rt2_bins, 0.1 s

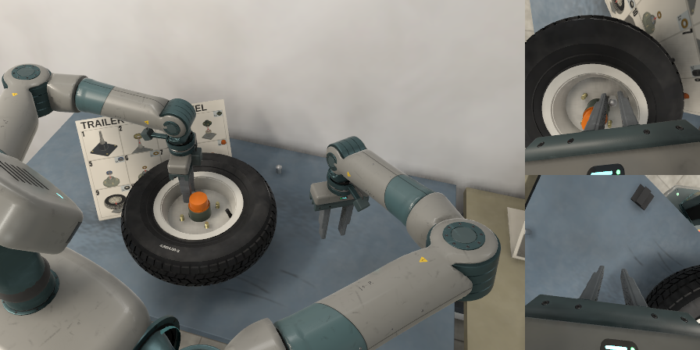R 635 -222 157, -1 0 -100, -67 75 0, 39. L 560 163 159, 0 0 -100, 91 42 0, 25. Base. Camera -66 -404 1086, 61 33 -72, 49 -87 1

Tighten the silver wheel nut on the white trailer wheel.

0 128 128 128 128 128 128 176 128 128 128 128 128 128 254 128 128 128
